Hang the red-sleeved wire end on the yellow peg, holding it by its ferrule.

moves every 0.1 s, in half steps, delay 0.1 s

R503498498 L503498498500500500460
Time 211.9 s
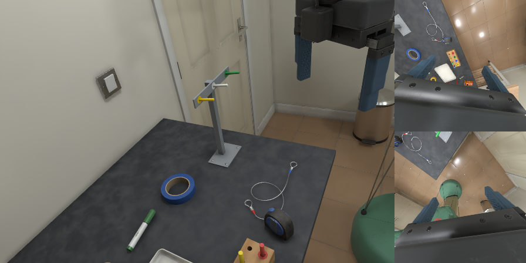C534 R546533484500600500462500592110e610505590 L538551342500600500538500408110e653517293

L500502504500496500460
R504496500 L493506512500488500460
L482518524500478500460
L474530534500470500460
L468544540500464500468e453502530
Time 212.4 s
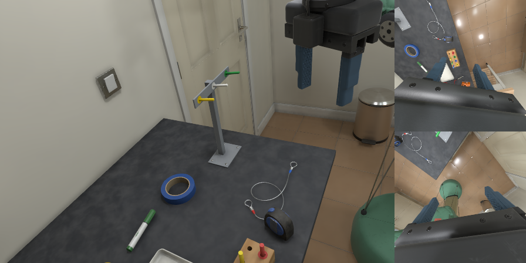C534 R546533484500600500462500592110e610505590 L535554345500600500548500412054e651517294

L467550541501462502500e453502530
L465558542501462502500e450508530
L467564541501464502500e445514529
L467572541500464500500e445518529
L467574541500464500500e444518531
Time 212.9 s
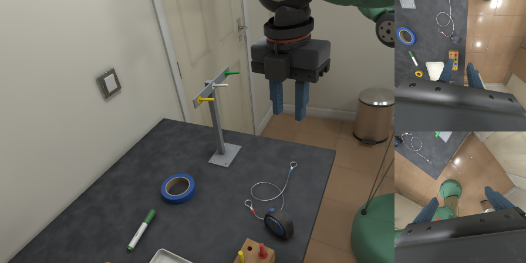C534 R546533484500600500462500592110e610505590 L525570356500600500574500433032e641517301

L468582542500462500500e442522533
L468586540501464502500e443526530
L470588538499464503500e443530530
L472588535499464503500e443532530
L476590532500466500500e444534531
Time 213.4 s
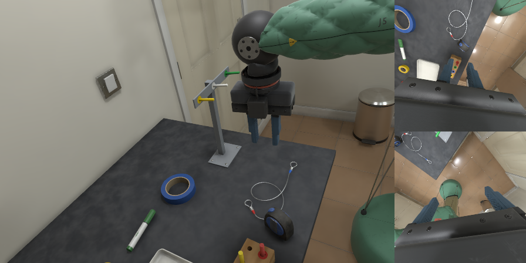C534 R546534484500600500462500592110e610505590 L516592367500600500592500462032e629521308

L477592531500466500500e444534531
L478596529501464502500e444538531
L480592525501466502500e447540529
L484598520500466500500e449544528
L487596520501464502500e449544528
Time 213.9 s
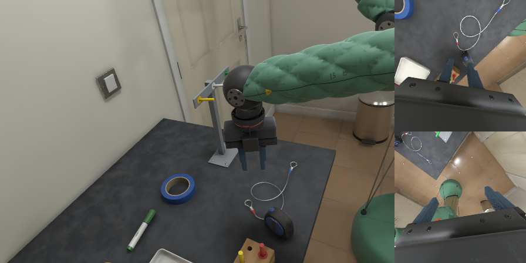C534 R546534484500600500462500592110e610505590 L509618375501600500600499492032e618528315

L489600517501462502500e451546527
L492596513501464502500e454548525
L495586508500470500500e459546522
L499566503498476501500
L502538499499484503500
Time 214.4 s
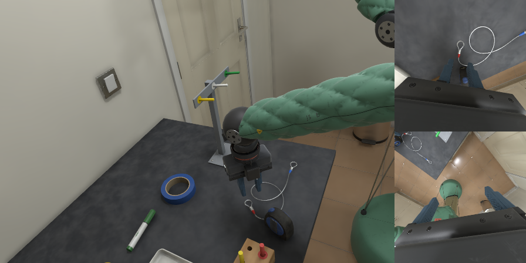C534 R546533484500600500462500592110e610505590 L506643378501600500597499523032e609536320

hold
hold
hold
hold
hold
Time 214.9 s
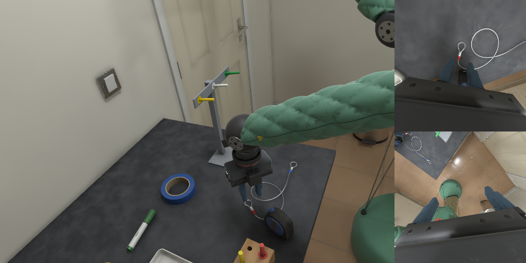C534 R546533484500600500462500592110e610505590 L506646378500600500596500528032e608538321

hold
L504496500
L504494500
hold
hold
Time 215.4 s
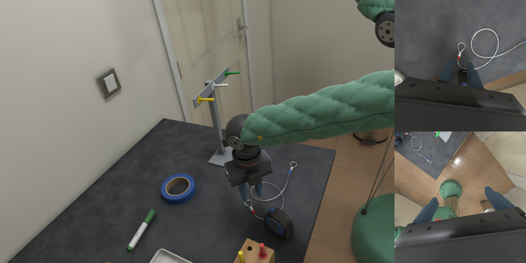C534 R546533484500600500462500592110e610505590 L506646378500600500596500528032e608538321

hold
L502514499
L502534499500498500500
L501550497499496498500
L499552498e474566493
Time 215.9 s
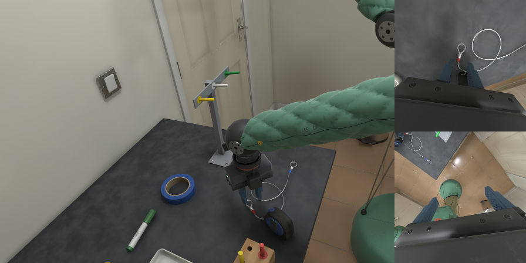C534 R546533484500600500462500592110e610505590 L506651378500600500596500529032e607540321

L500544500500498500500e478566488
L503532498e483546496
L504518500
L504510500
hold
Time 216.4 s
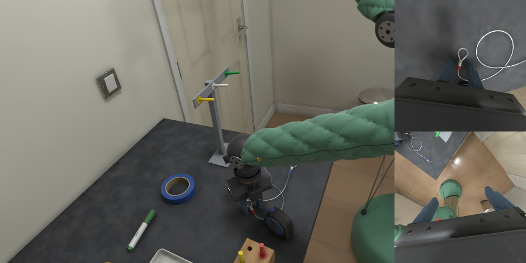C534 R546534484500600500462500592110e610505590 L506661378500600500595500530032e604549319

L502498499
hold
hold
L502496499500500500468
hold
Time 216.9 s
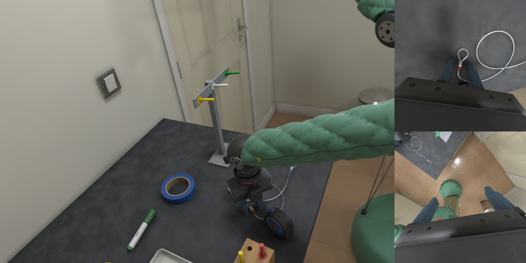C534 R546534484500600500462500592110e610505590 L506661378500600500595500530032e604549319

hold
hold
hold
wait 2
L504488500
L504472500
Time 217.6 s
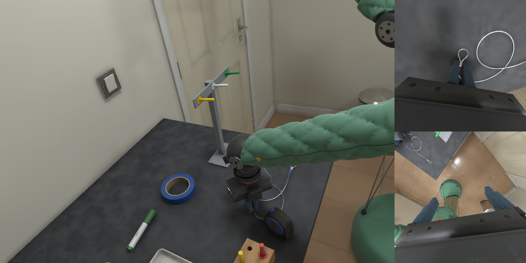C534 R546533484500600500462500592110e610505590 L506661378500600500595500530008e603549319

L502446499
L502424499503500501500e508478502
L503414498506500501500e512476497
L503412498507500503500e515480493
L503426498508500502500e512490490
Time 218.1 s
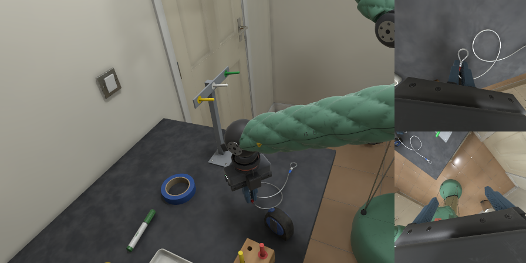C534 R546533484500600500462500592110e610505590 L506647378500600502595500530008e607542317

L502442499508500502500
L502468499506500501500
hold
hold
hold
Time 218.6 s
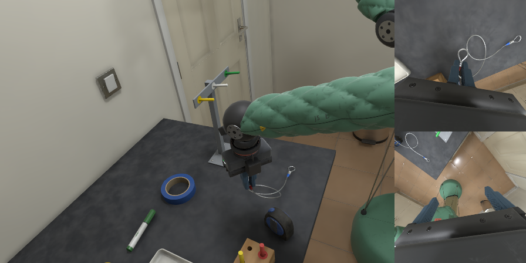C534 R546533484500600500462500592110e610505590 L506635378498600507595500530008e611539314

L504496500
hold
hold
hold
hold
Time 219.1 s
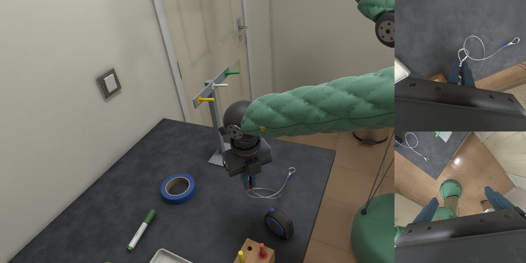C534 R546533484500600500462500592110e610505590 L506635378498600507595500530008e612539314

hold
hold
hold
hold
hold
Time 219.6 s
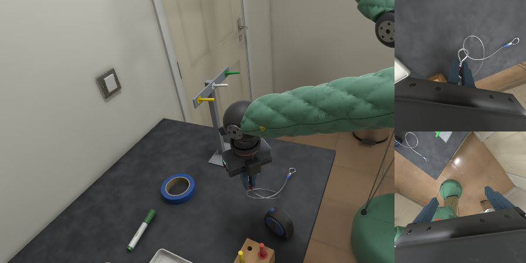C534 R546533484500600500462500592110e610505590 L506635378498600507595500530008e612539314

hold
hold
hold
hold
hold
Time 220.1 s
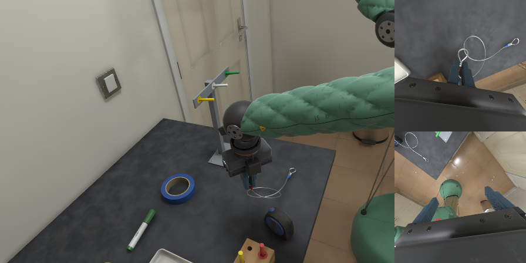C534 R546533484500600500462500592110e610505590 L506635378498600507595500530008e612539314

hold
hold
hold
hold
hold
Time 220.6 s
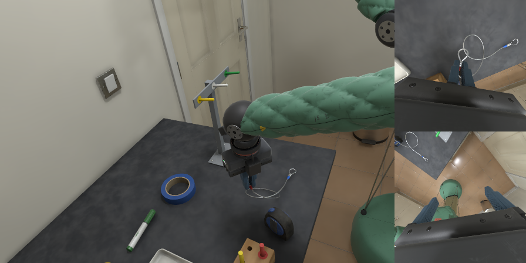C534 R546533484500600500462500592110e610505590 L506635378498600507595500530008e612539314

hold
hold
hold
hold
hold
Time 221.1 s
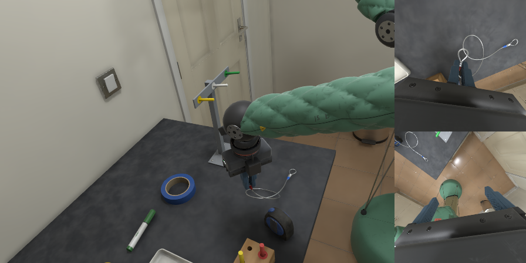C534 R546533484500600500462500592110e610505590 L506635378498600507595500530008e612539314

hold
hold
hold
hold
hold
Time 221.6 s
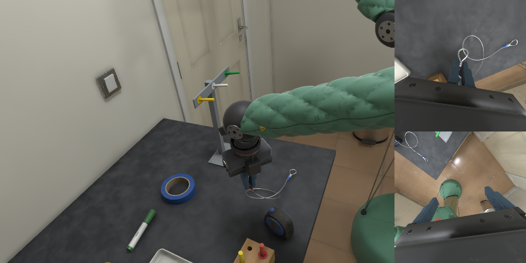C534 R546533484500600500462500592110e610505590 L506635378498600507595500530008e612539314

hold
hold
hold
hold
hold
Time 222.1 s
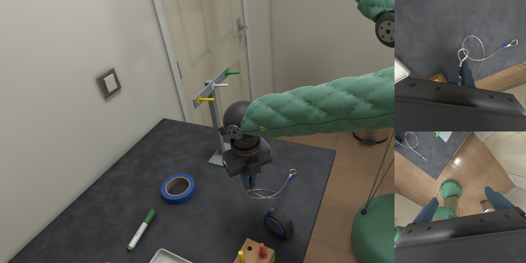C534 R546533484500600500462500592110e610505590 L506635378498600507595500530008e612539314

hold
L506480498509496503500
L510462501516490506500
L514444500525486510500
R505496497 L515436509529484512500e534508457
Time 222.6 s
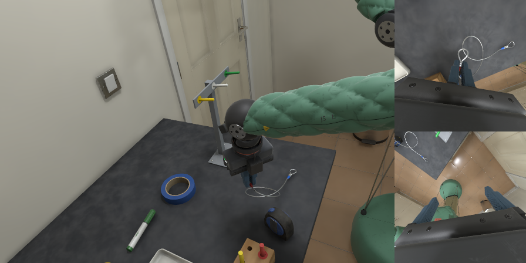C534 R546534484500600500462501592110e610505590 L506632378496599512594500533008e615539311

L515432512532482513500e537510454
L513434520532482513500e535512458
L511442524531482515500
R503498501 L507444526530482516500
L507448529530482516500
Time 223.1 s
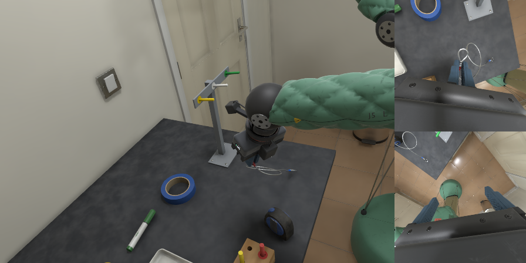C534 R546533484500600500462500592110e610505590 L509616382481591536588500547008e626539298

L507450533529484519500
L504452536530482521500e519512478
L501456538527482520500
L497460540527482520500
L495462544527482523500
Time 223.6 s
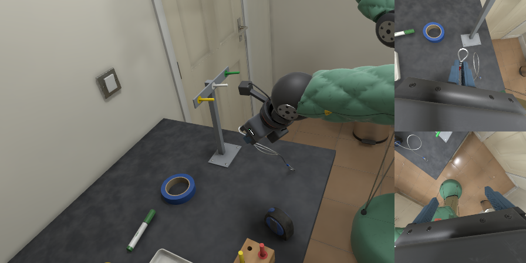C534 R546533484500600500462500592110e610505590 L510604391460575553579500561008e635539291

L494466542525482524500e501470516
L492468543525482524500e496442538
L488472544525482524500e489422560
L484476541524484525500
L481480541522482526500e471422591
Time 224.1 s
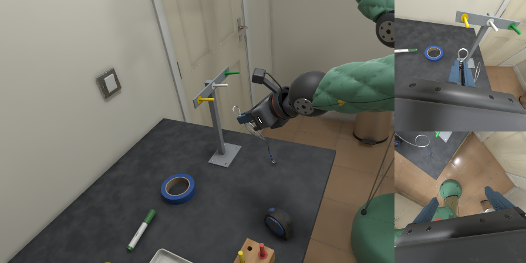C534 R546534484500600500462500592110e610505591 L507596403437551559568499573008e637525298

L476484537522482526500
L471488533520480527500e452472576
L471492528518482529500e445504555
R504496495 L474496522515484523500e448524534
L481498515511488517500e457536514
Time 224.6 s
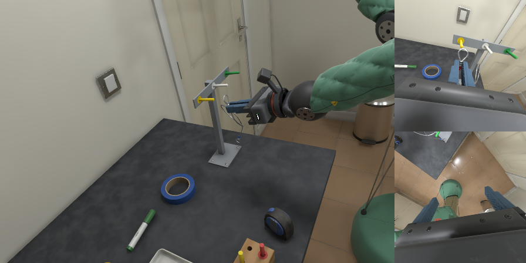C534 R546534484500600500462500592110e610505590 L500593413420523555556500583008e629510319

L492496505507494510500e470528505
Le479518501
hold
hold
hold
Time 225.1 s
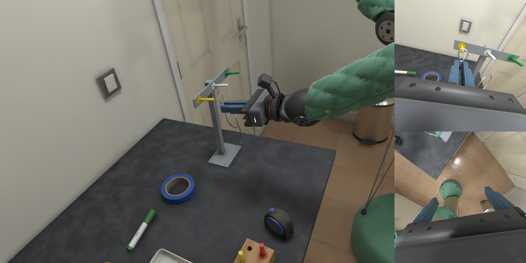C534 R546533484500600500462500592110e610505590 L497593414415514551552500586008e625513320

L502496499
hold
hold
L504496500
hold
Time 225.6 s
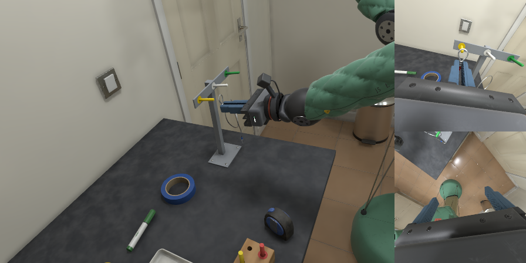C534 R546534484500600500462500592110e610505590 L496593415415514551552500586008e625513321

hold
hold
hold
hold
L502498499
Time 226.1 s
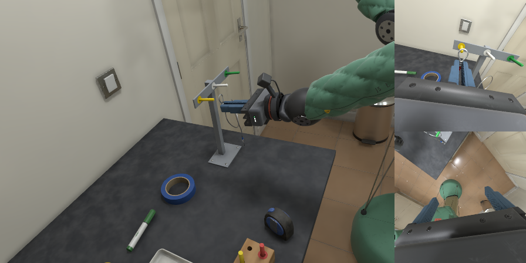C534 R546534484500600500462500592110e610505590 L497593415415514551552500586008e625513321

L497500502e483524496
L492500505e478534493
L487502506e475538490
L487502509e475538490
L485502510e472540494
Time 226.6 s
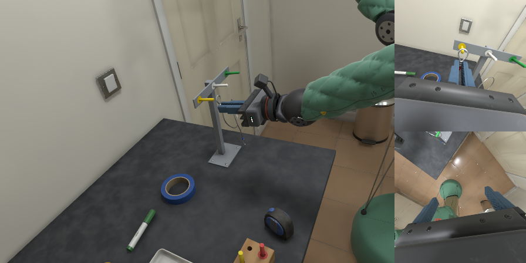C534 R546533484500600500462500592110e610505590 L494594416415514551552500586008e623516319

L482500512e472540497
L478500514e469544496
L475502516e465554494
L475502516e465556494
L477504515e465548501
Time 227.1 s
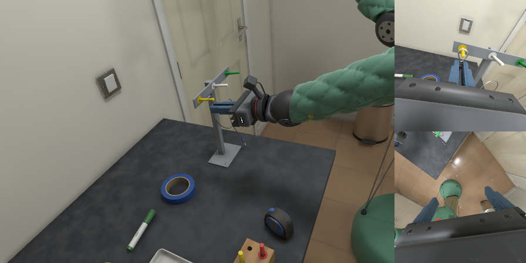C534 R546534484500600500462500592110e610505590 L488595419415514551552500586008e618524318

L483504511
L491502508
hold
L502496499
hold
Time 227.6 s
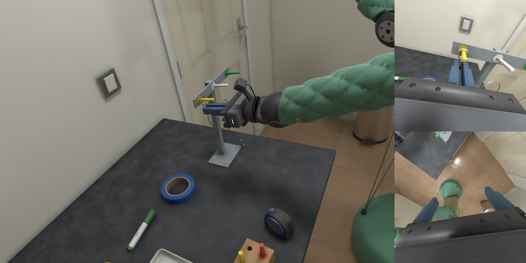C534 R546534484500600500462500592110e610505590 L484597422415514551552500586008e614529319

hold
hold
hold
L504496500500500500538
hold
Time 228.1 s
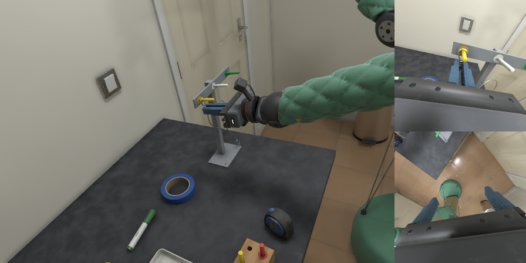C534 R546534484500600500462500592110e610505590 L483597422415514551552500586008e614529319

hold
hold
hold
hold
L505496497
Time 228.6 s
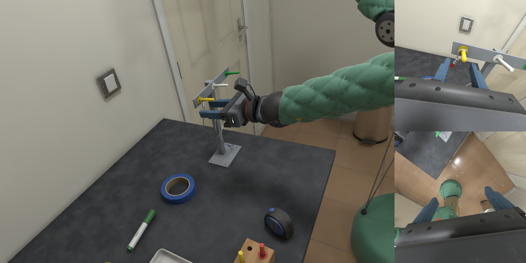C534 R546533484500600500462500592110e610505590 L484597422415514551552500586046e614529319

L510496493
L523494488
L538490478
L556486469
L573484458e544490457
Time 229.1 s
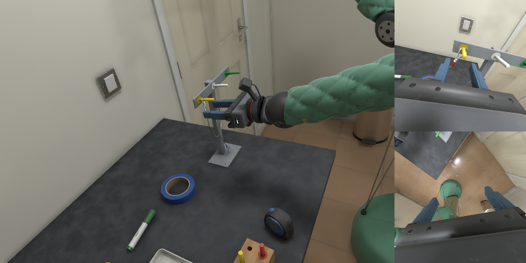C534 R546534484500600500462500592110e610505590 L488597420415514551552500586046e617528316

L581484452e552488455
L569486460
L547490474
L523494488
L508498497
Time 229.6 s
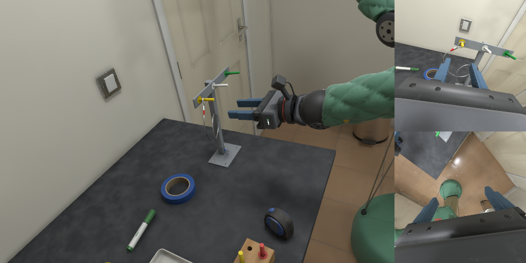C534 R547533484500600500462500592110e610505590 L504594410415514551552500586046e630523305

hold
hold
hold
L505494497
L505494497
